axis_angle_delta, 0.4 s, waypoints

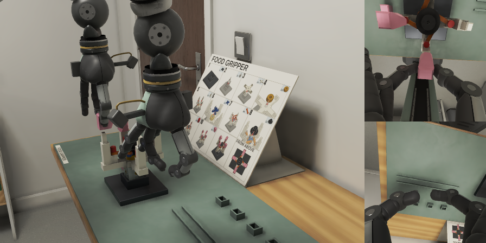R 402 -290 183, 1 0 -100, -28 96 0, 14, tips 0 -17 129, 23 102 129, 0 15 131, -23 102 129. L 367 2 205, 0 -1 -100, -1 -100 1, 16, tips 0 19 144, 23 -89 140, 0 -16 146, -23 -79 145. Base. Camera 172 -856 479, 40 86 -32, 90 -43 -4

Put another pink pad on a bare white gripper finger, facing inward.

right position: 0.0 0.1 0.0; gripper: 1.4; thumb: 0.0 0.0 0.0; index: 0.0 0.0 0.0; middle: 0.0 0.0 0.0; ring: 0.0 0.0 0.0
left position: -0.1 -0.1 -0.3; rotation: 0.88 -0.48 0.00 1.5; gripper: 0.2; thumb: 0.0 -1.9 -0.8; index: 0.0 0.1 0.0; middle: 0.0 2.9 -1.5; ring: 0.0 0.0 0.0
base: 0.0 0.0 0.0
